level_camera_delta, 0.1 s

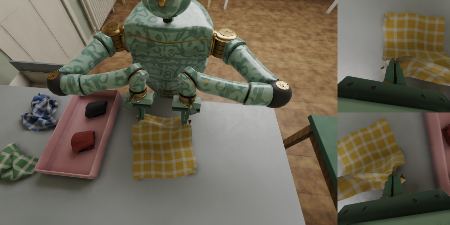R -131 630 356, -3 96 -28, -99 0 11, 2. L 64 630 334, -3 96 -28, -99 0 10, 4. Base. Camera 764, -1 86 51, 100 1 0

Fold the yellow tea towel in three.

R499453490493500501499 L499453491492500501498
